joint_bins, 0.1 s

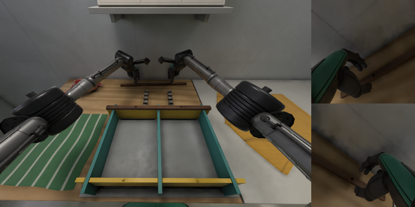R joints 91 4 -60 28 47 -54 22, 794 -101 819, 3 4 -100, 100 4 3, 38, tips 15 20 124, 24 73 125, 6 73 125, -10 40 66, -22 39 59. L joints 89 12 -64 41 46 -58 32, 784 126 816, 3 -3 -100, -100 -3 -3, 38, tips 15 -20 124, 24 -73 125, 6 -73 125, -10 -40 66, -21 -39 59. Torso joints 158. Base. Head 0 31. Camera 193 0 1199, 70 0 -71, 0 -100 0

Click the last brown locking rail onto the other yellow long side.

128 128 128 127 128 128 128 100 128 128 128 128 128 128 128 128 128 128 128 128 128 128 128 128 128 128 128 128 128 128 101 128 128 128 128 128 128 128 128 128 128 128 128 128 128 128 128 128 128 128 128 128
